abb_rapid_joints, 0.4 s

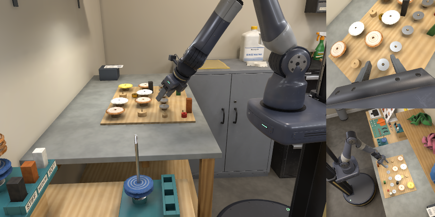R joints 6 35 111 -86 25 -61, 500 -145 971, 43 -47 -77, -74 -68 0, 57. Torso joints 566. Base. Camera 653 862 1302, -14 -92 -36, -99 15 -2
MoveAbsJ [6.5,34.7,111.2,-85.8,25.1,-61.0], vmax, fine, tool0;
g_MoveTo 56.7;
Set_torso [566.5];
Set_base [0.0,0.0,0.0];

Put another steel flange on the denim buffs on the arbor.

MoveAbsJ [6.5,38.6,111.1,-93.7,25.1,-52.3], vmax, fine, tool0;
